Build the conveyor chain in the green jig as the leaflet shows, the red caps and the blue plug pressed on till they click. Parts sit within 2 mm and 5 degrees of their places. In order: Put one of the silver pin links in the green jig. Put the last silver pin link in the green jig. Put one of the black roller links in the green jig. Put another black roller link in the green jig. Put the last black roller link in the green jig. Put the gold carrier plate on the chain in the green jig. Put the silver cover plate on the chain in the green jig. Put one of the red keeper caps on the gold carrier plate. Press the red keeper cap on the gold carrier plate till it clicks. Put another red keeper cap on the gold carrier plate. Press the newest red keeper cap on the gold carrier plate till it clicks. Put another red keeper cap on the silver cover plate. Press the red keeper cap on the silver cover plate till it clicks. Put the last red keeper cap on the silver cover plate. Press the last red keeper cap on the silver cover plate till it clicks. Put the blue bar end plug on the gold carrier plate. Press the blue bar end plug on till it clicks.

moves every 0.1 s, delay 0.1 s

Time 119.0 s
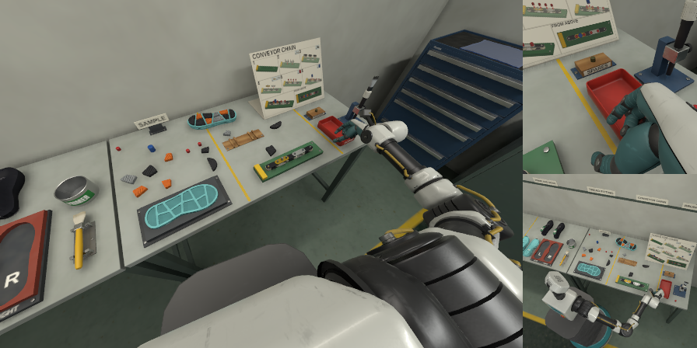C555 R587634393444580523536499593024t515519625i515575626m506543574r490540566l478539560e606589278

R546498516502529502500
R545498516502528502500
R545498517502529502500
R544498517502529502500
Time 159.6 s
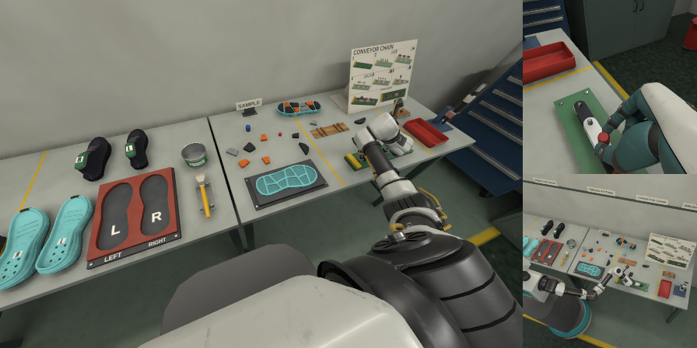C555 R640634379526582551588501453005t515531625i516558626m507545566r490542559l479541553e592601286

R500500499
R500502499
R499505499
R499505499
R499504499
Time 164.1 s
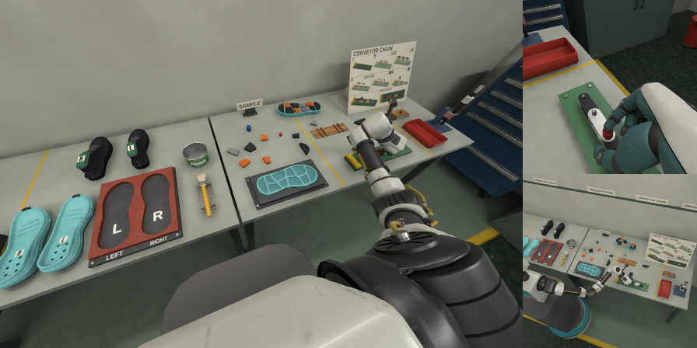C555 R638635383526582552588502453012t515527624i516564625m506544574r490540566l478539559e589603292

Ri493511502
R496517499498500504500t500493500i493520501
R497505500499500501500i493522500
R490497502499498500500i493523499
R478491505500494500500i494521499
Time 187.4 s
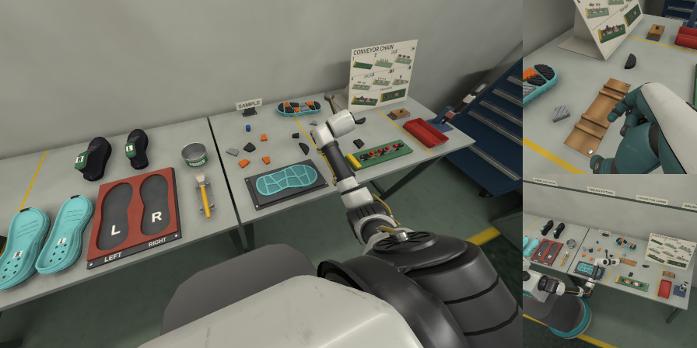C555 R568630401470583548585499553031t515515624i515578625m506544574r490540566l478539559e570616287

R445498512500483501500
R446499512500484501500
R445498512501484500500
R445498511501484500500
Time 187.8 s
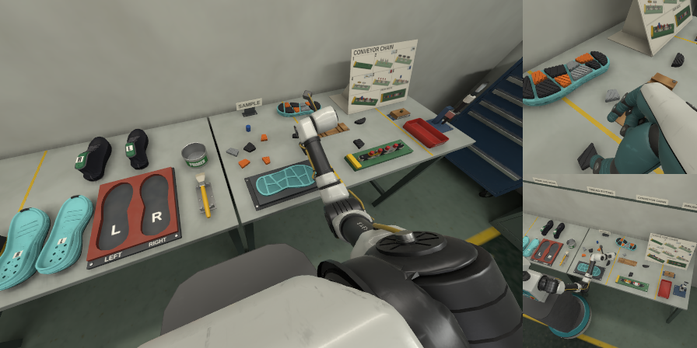C555 R546630406460582540570500571031t515515624i515578625m506544574r490540566l478539559e556618292

R445498511500484500500
R445498512500484501500
R445498512500483501500
R446498512500484500500
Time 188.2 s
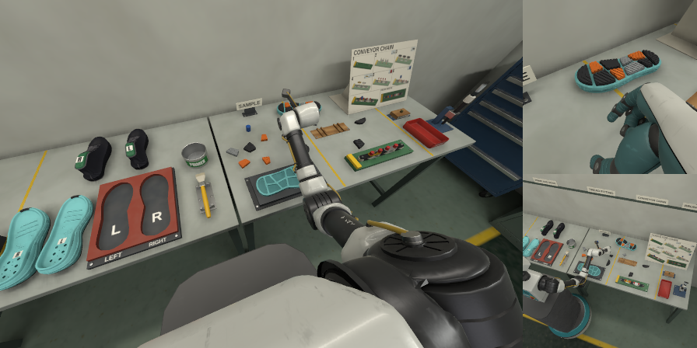C555 R523630410451582530552500585031t515515624i515578625m506544574r490540566l478539559e542615298

R446497512501484500500
R445497512501484500500
R445498512500484500500
R448502511500485500500
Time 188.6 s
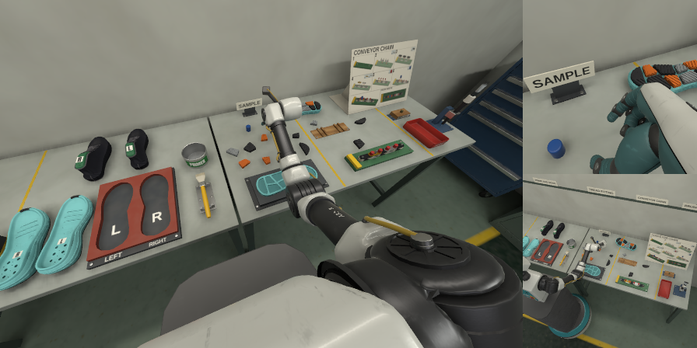C555 R504630415447582520535500594031t515515624i515578625m506544574r490540566l478539559e532610303

R452508510500486501500
R464515506500489500500
R481520503
R494519500
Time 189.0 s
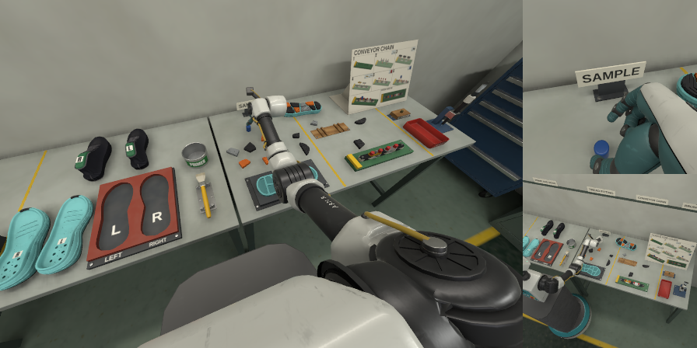C555 R486636418444582509517500599031t515515624i515578625m506544574r490540566l479539559e522600309

R500510499
hold
R500498498501500500500
hold
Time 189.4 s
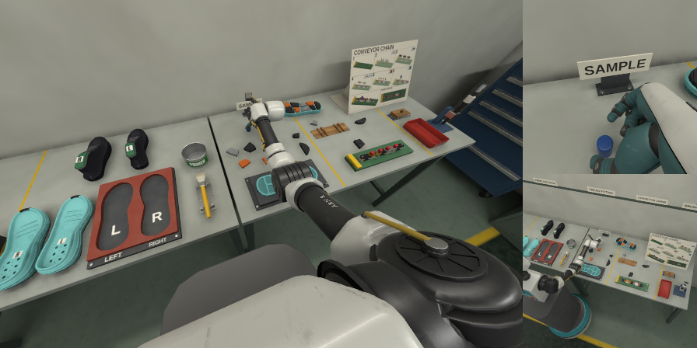C555 R486639418444582510517500598031t515515624i515578625m506544574r490540566l479539559e522600309

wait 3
R500498499
R501498499
hold
hold
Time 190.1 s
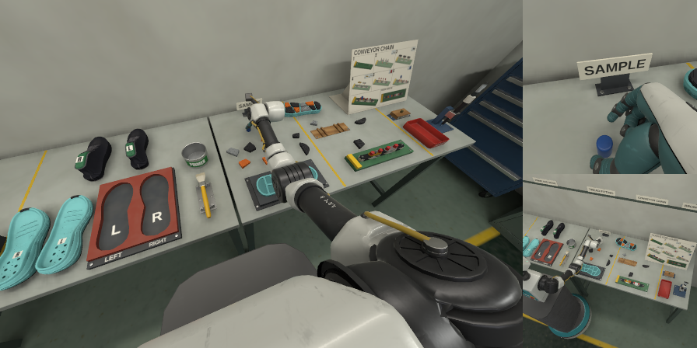C555 R487639418444582510517500598031t515515624i515578625m506544574r490540566l479539559e522600309

hold
R499504499t500505500i500495500
R498509499
R498512499i500495500
R499511499t500504500i500495500
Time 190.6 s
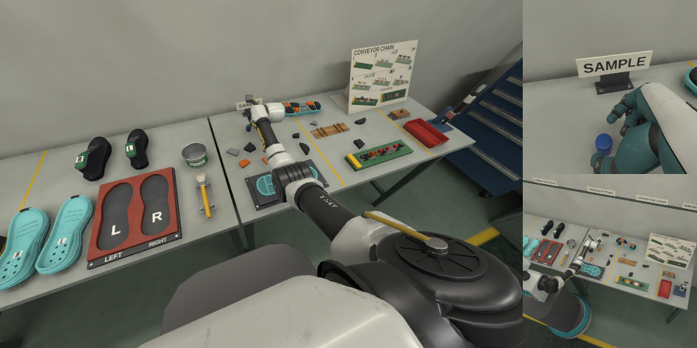C555 R486641418444582510517500599026t515518624i515575625m506544574r490540566l479539559e522600309

R499508499i500495500
R499503499t500503500i500495500
R499500499500500500500t500503500i500495500
Rt500503500i500495500
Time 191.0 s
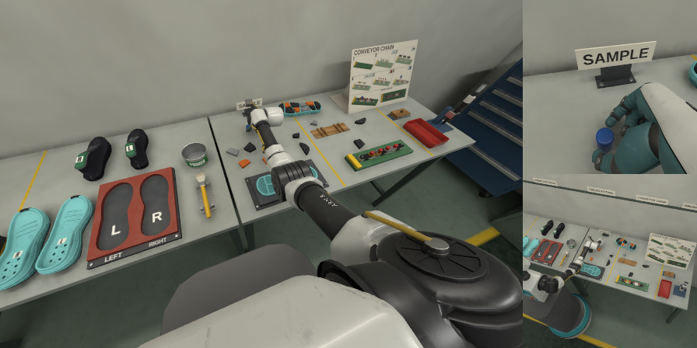C555 R486645419444582510517500598019t516522624i515569625m506544574r490540566l479539559e521599310

Rt500503500i500495500
Rt499503500i500495500
Rt499504500i500495500
Ri500494500
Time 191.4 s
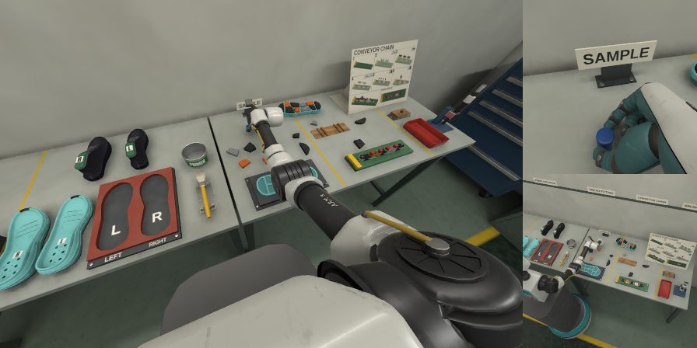C555 R486645419444582510517500599013t515525624i516563626m506544574r490540566l479539559e521599310

R500498498t500502500i500496499
R500498498t501507498i501492497m500500498r500500498l500500499
Rt501513496i502488495m500500497r500500497l501500497
R500490498t501515496i502487495m500500497
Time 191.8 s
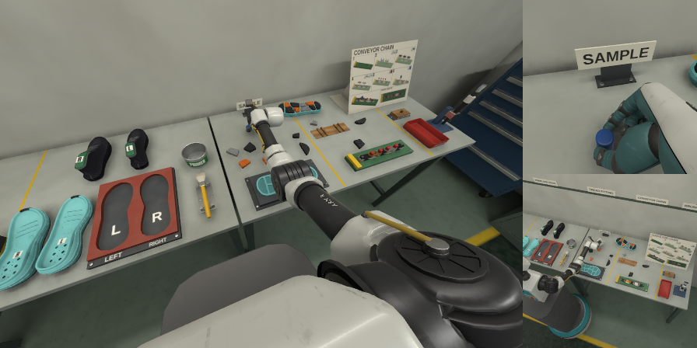C555 R486645419444582510517500598011t515526624i515561626m506544574r490540565l478539559e521599310

R499477498t501515496m500500497r500500497l501501497
R508467496500503500500i502487496m500500497r500500497
R523467490500509500500m500500497l500500498
R540475484500515500500m500500497r500500497l500500498
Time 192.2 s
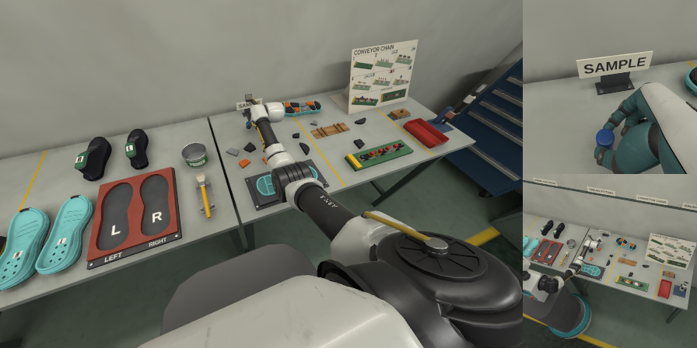C555 R487638418444582511519500598010t515527624i516560625m507544570r490540561l479540555e522601309

R548485480500519500500
R552492479500521500500m500500497r500501497l500501498
R553494479500521500500
R553494480500521500500m500500497l500501498
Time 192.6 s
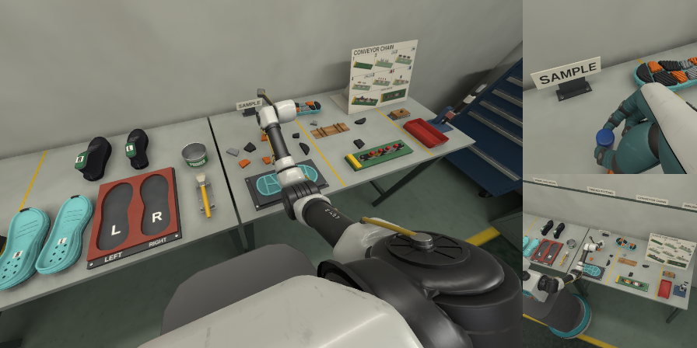C555 R508631411449582526545500589010t515527624i516560625m507544566r490541558l479541553e533614298

R553494480500521500500m500500497r499501499
R554495480500522500500
R554495480500522500500
R553495480500521500500t502514497m500501499r500501499
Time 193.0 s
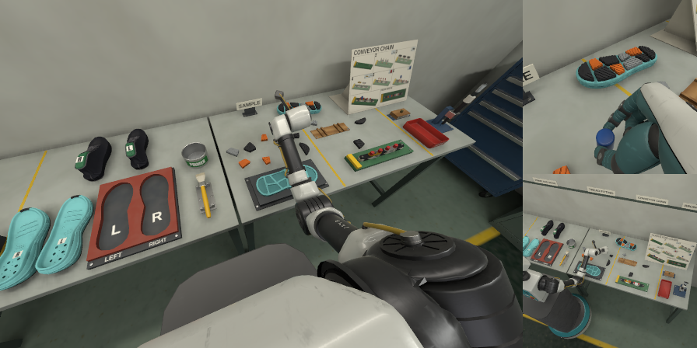C555 R527630405457582538566500575010t515527624i516560625m507544563r490541557l478541551e541619293

R553495480500521500500
R553495480500522500500
R553494480500522500500
R552494480499521500500
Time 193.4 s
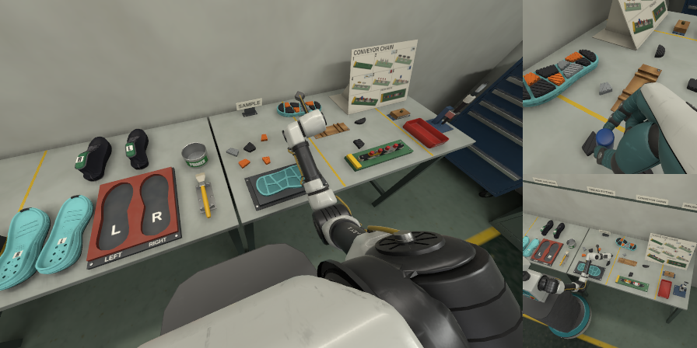C555 R549628398470582549585500552010t515527624i515560625m507545562r490542556l478541551e553621288

R552494481499521499500
R552494481500521499500
R552494481500521500500
R552494481500521500500
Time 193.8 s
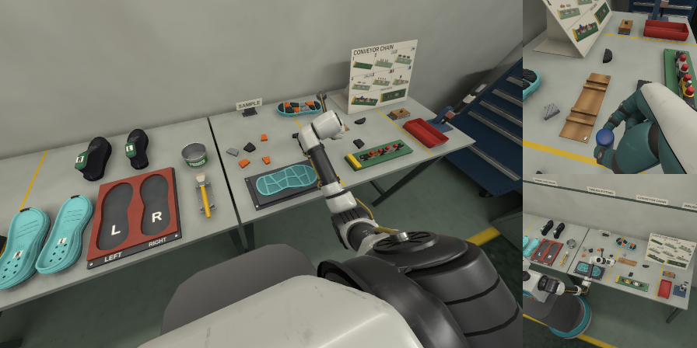C555 R573626390487582556598500522010t515527624i515560625m507545562r490542556l478541551e570618284

R552494481500522500500
R552494481500522499500
R552493481500521499500
R552494481499521500500
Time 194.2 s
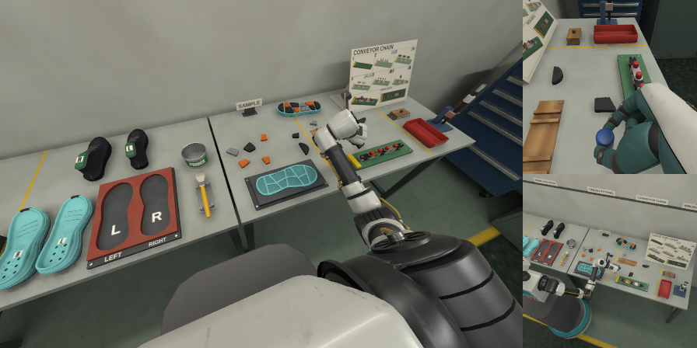C555 R592625384502582558600500496010t515527624i515560625m507545562r490542556l478541551e580614283

R552494482499521500500
R550496482500521500500
R549499483500520500500
R538507486500516500500
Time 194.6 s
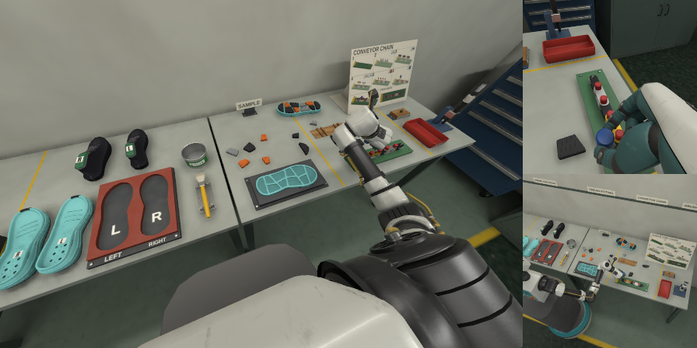C555 R614623377519582554594500467010t515527624i515560625m507545562r490542556l478541551e592605282

R522517491
R507518496500504500500
R500510499
hold
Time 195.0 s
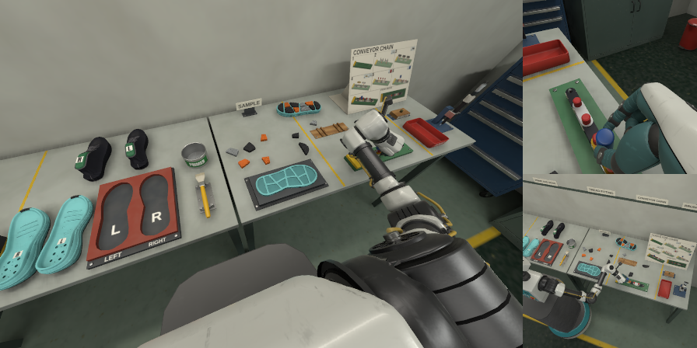C555 R625630373526582551588501453010t515527624i515560625m507545562r490542556l478541551e593603281

hold
hold
R499500500499500499500
R498502501498500499500
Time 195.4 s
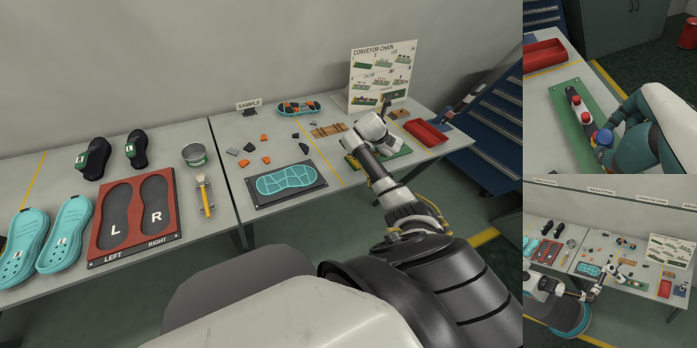C555 R625630374527582551588500453010t515527624i515560625m507545562r490542556l478541551e593604282

R498505501
R499505500499500500500
R499508499
R499509499
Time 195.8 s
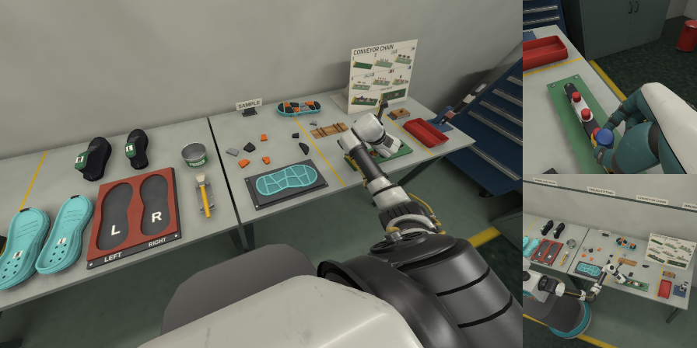C555 R625633374527583549588499453010t515527624i515560625m507545562r490542556l478541551e591605282

R499507499
R500502499
hold
hold
